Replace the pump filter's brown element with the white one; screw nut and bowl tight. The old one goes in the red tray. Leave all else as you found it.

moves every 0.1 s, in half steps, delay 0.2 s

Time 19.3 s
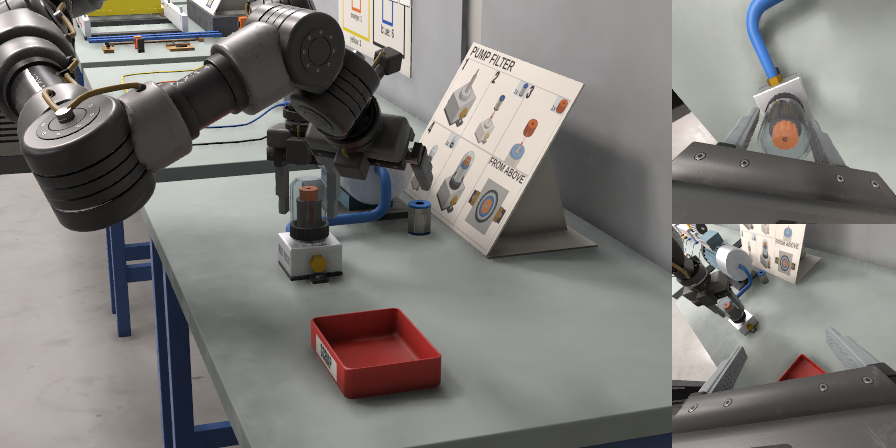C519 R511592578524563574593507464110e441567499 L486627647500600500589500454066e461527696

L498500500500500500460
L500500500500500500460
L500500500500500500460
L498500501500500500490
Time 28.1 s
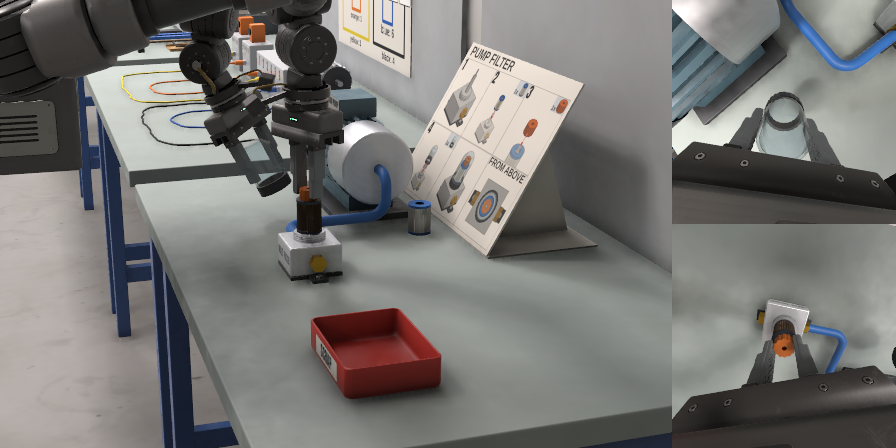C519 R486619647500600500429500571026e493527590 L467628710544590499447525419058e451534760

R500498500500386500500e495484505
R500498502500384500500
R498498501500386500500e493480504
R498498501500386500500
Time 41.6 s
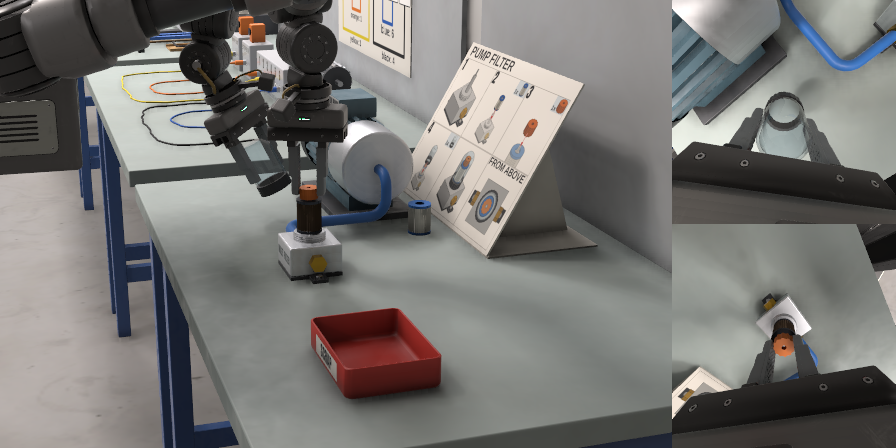C519 R486619647500600500401500515026e494528590 L467628710544590499447525419058e451534760

R500498500500396500500
R500498500500384500500
R498498500500382500500e492480506
R498498500500384500500
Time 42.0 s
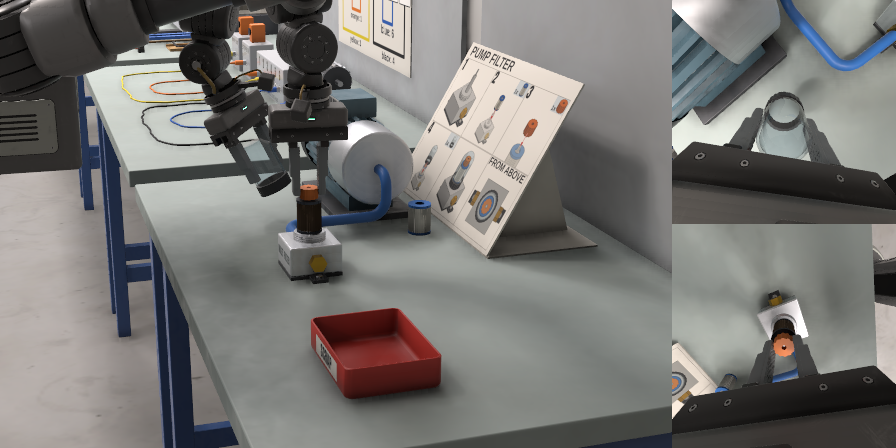C519 R486619647500600500407500464026e493525591 L467628710544590499447525419058e451534760

R498498500500380500500
R498498500500382500500
R498496500500382500500e492480506
R498496500500382500500
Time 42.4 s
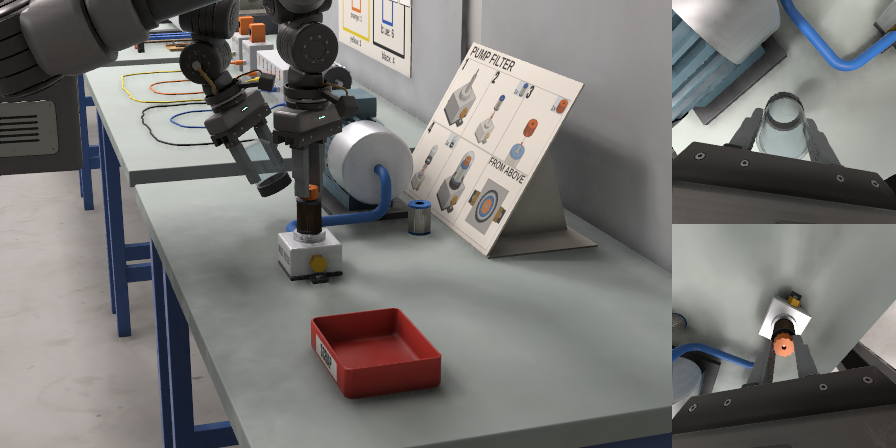C519 R486619647500600500464500407026e492522592 L467628710544590499447525419058e451534760

R498496500500382500500
R498496500500382500500
R498496500500382500500e492480506
R498496500500382500500
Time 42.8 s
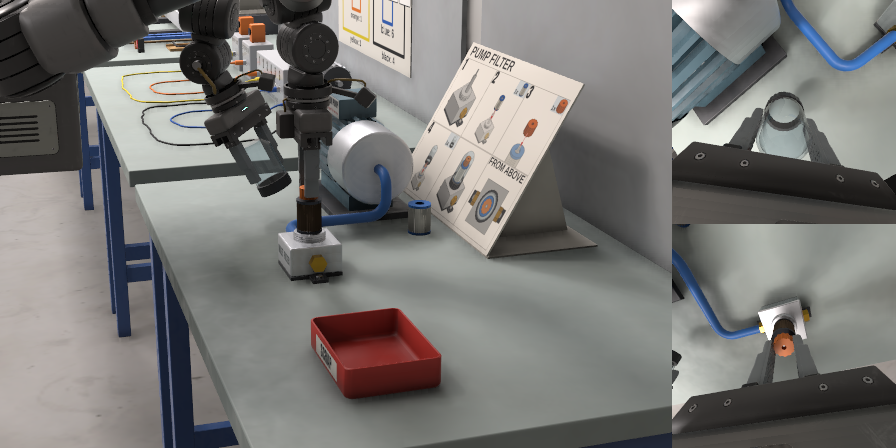C519 R486619647500600500545500410026e490519593 L467628710544590499447525419058e451534760

R498496500500382500500
R498496500502382500500e491482504
R498494500502380500500
R498494500500382500500
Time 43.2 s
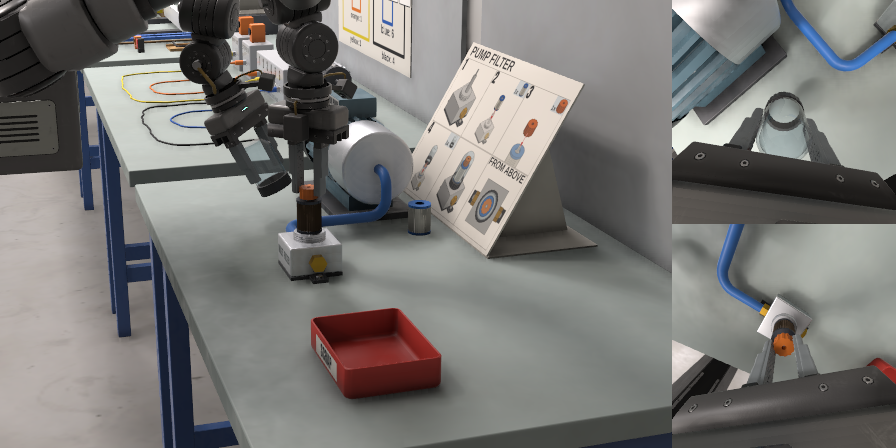C519 R486619647500600500596500473026e489516594 L467628710544590499447525419058e451534760

R499494498500384500500
R498494500500382500500e490480506
R500494500500380500500
R500494500500382500500
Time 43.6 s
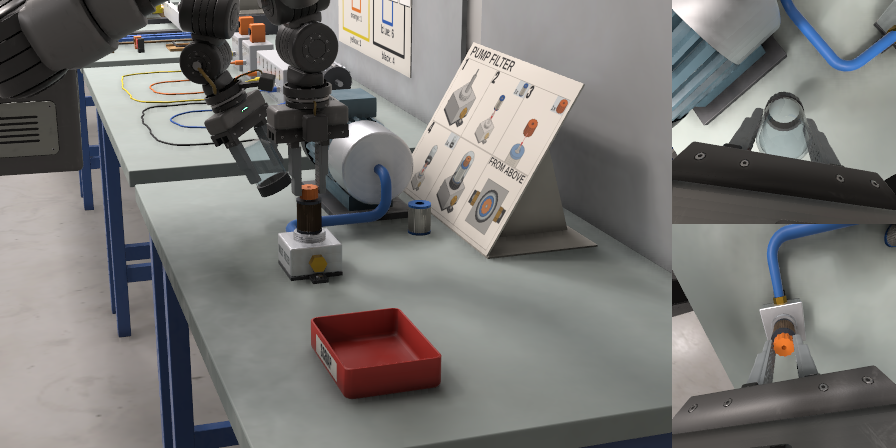C519 R486619647500600500579500562026e487513596 L467628710544590499447525419058e451534760

R500494500500384500500e490480508
R500492500500382500500
R500492500500406500500
R500492500500450500500
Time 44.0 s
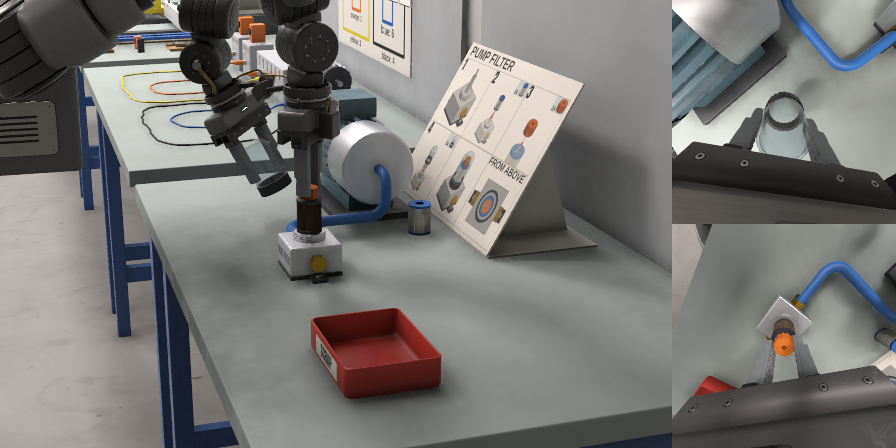C519 R486618647500600500518500598026e486510598 L467628710544590499447525419058e451534760

hold
hold
hold
R500492500500500500510
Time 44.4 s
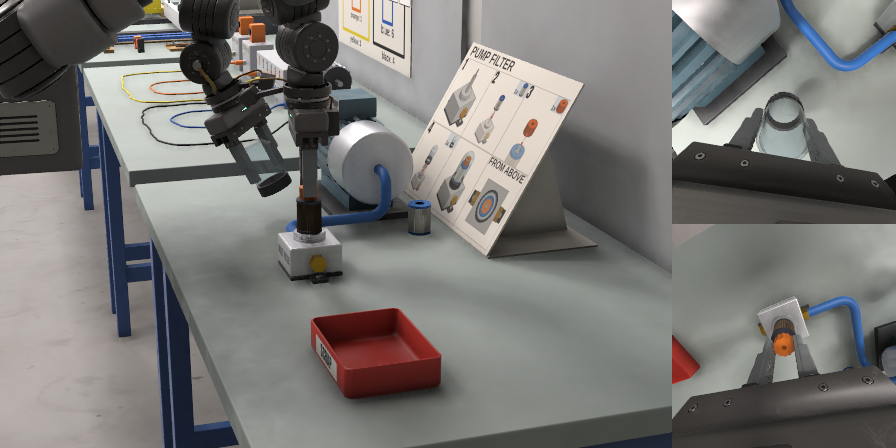C519 R486618647500600500486500599026e485509598 L467628710544590499447525419058e451534760

R500492500500500500509
hold
hold
hold
hold
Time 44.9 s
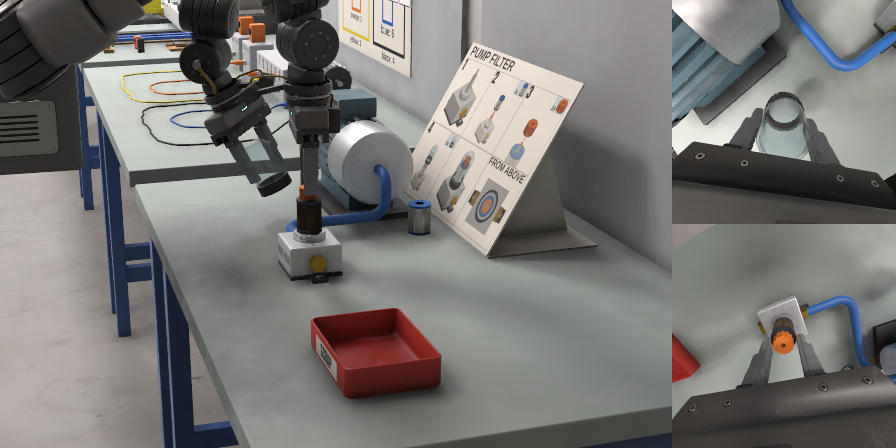C519 R486617647500600500485500599035e485508598 L466628710544590499447525419058e451534760

R499502498500526500500
R498502500500570500500
R498502500500604500500e506510493
R500500500500616500500
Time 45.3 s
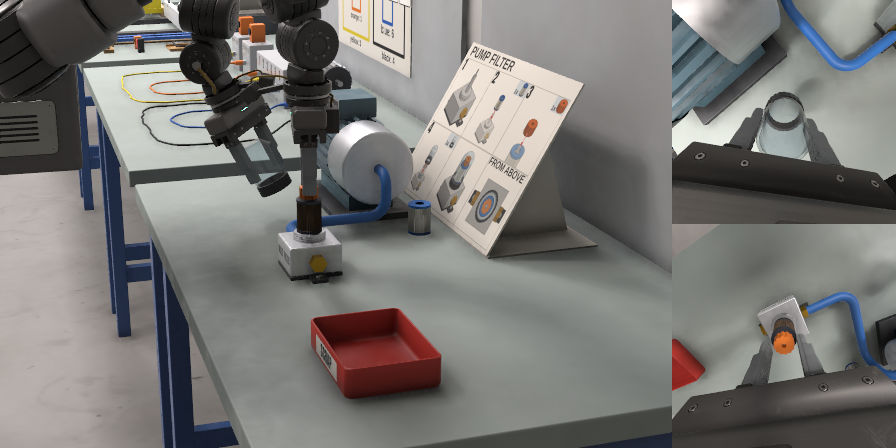C519 R486618647500600500507500600035e486510597 L467628710544590499447525419058e451534760

R500500500500618500500
R500500500500618500500
R500502500500616500500e508514494
R500500500500618500500
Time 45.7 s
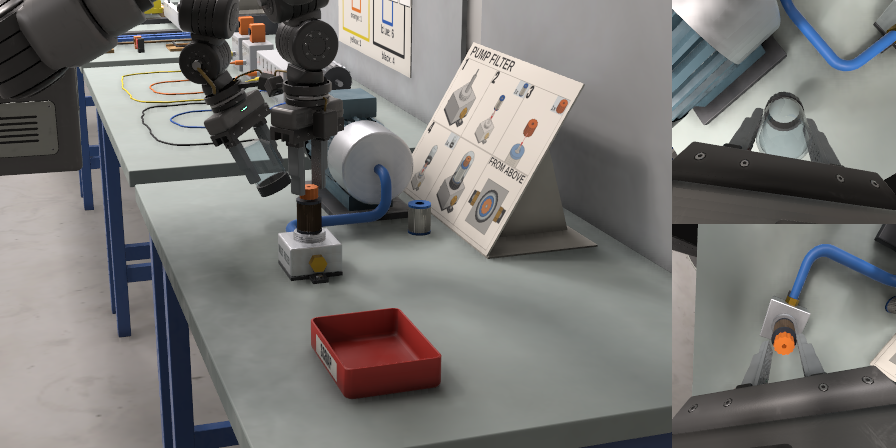C519 R486618647500600500578500562035e487513595 L467628710544590499447525419058e451534760

R500500500500618500500
R500500500500618500500
R500500500500618500500e505510497
R500500500500618500500
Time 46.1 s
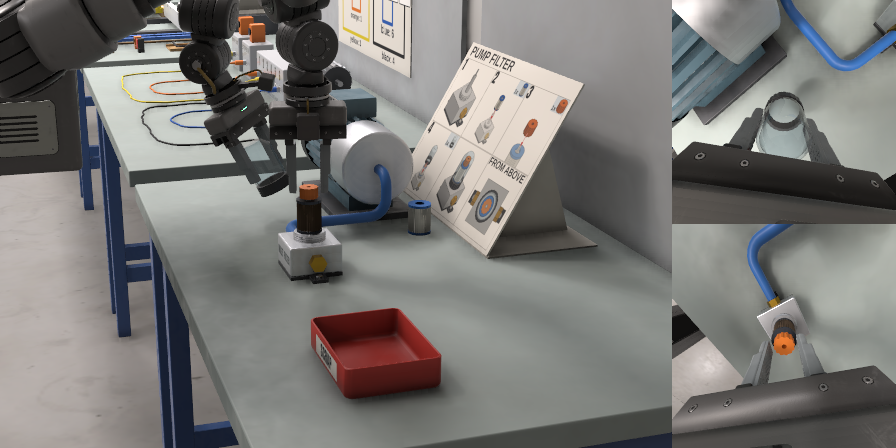C519 R486618647500600500599500485035e489516594 L467628710544590499447525419058e451534760

R500500500498618500500
R498502500500618500500
R500500500500618500500
R500502498500618500500e505512495
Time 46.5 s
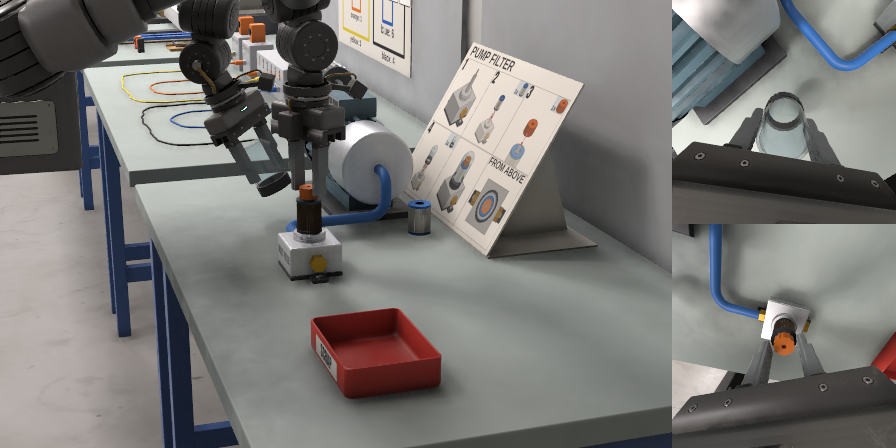C519 R486618647500600500555500416035e490519593 L467628710544590499447525419058e451534760

R500500500500618500500
R498500501500616500500
R498500500500618502500
R500502498500618502500e505514497
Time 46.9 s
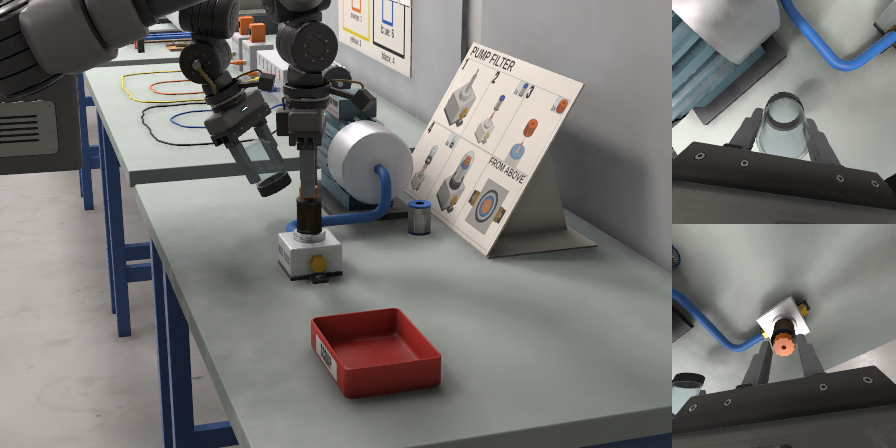C519 R486618647500600500475500403035e492522592 L467628710544590499447525419058e451534760

R502500499500620500500
R500500500500618500500
R498500501500618500500e502510499
R498500500500618500500
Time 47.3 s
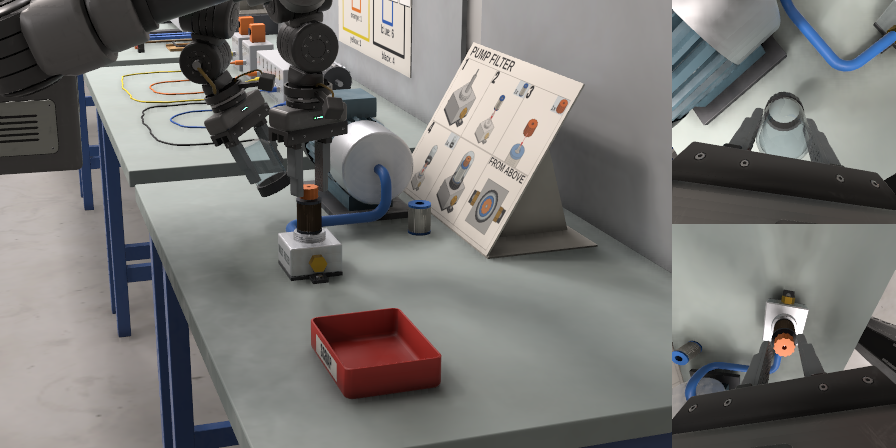C519 R486618647500600501407500463035e493525590 L467628710544590499447525419058e451534760

R500500500498592500500
R500500500500550502500
hold
hold
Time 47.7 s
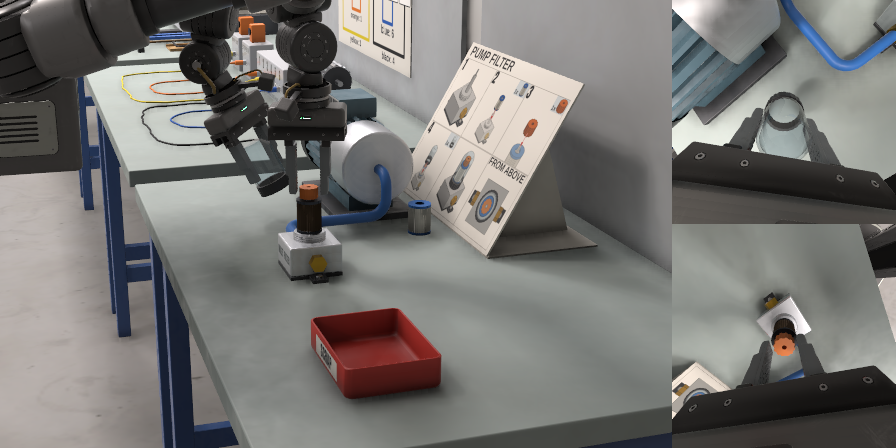C519 R486618647500600500401500514035e493527590 L467628710544590499447525419058e451534760

R500500500500498500465
hold
hold
hold
